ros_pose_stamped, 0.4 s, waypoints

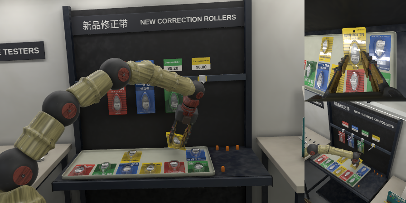R 711 -421 97, 34 32 -88, 21 -94 -26, 45. Base. Camera -862 -551 566, 97 15 -18, 14 -99 -5
pose: {position: {x: 0.7109, y: -0.4211, z: 0.0966}, orientation: {x: -0.967, y: -0.077, z: -0.190, w: 0.151}}
gripper: {position: 0.0453}
base: {forward: 0.0000, left: 0.0000, turn_left: 0.000}

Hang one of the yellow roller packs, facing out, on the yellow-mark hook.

pose: {position: {x: 0.6988, y: -0.4752, z: 0.1404}, orientation: {x: -0.838, y: -0.105, z: -0.462, w: 0.269}}
gripper: {position: 0.0429}
base: {forward: -0.0001, left: 0.0002, turn_left: 0.000}
